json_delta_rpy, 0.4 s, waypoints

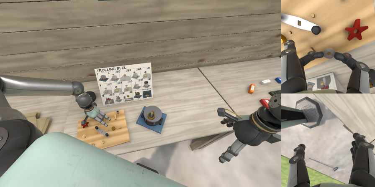R 350 -233 1183, -1 0 -100, 97 -26 -1, 126, tips 0 -75 145, 23 74 147, 0 74 147, -23 74 147. L 349 444 883, -1 -1 -100, -3 100 -1, 25, tips 0 25 129, 23 -91 138, 0 -18 131, -23 -92 138. Base. Head 20 51. Camera 126 28 1610, 59 21 -78, 34 -94 0

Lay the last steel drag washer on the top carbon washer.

{"right": {"position": {"x": -0.1, "y": -0.9, "z": -0.1}, "rotation": {"roll": 0.1, "pitch": 0.0, "yaw": 0.0}}, "left": {"position": {"x": 33.5, "y": -101.3, "z": 84.1}, "rotation": {"roll": 0.1, "pitch": -0.3, "yaw": -10.0}, "grip": 0.08, "thumb": {"thumb_x": 0.0, "thumb_y": -3.2, "thumb_z": -2.0}, "index": {"index_x": 0.0, "index_y": -0.2, "index_z": 0.1}, "middle": {"middle_x": 0.0, "middle_y": 5.7, "middle_z": -2.3}, "ring": {"ring_x": 0.0, "ring_y": -0.1, "ring_z": 0.1}}, "base": {"forward": -0.1, "left": -0.1, "turn_left": 0.0}, "head": {"pan": -0.1, "tilt": 0.0}}
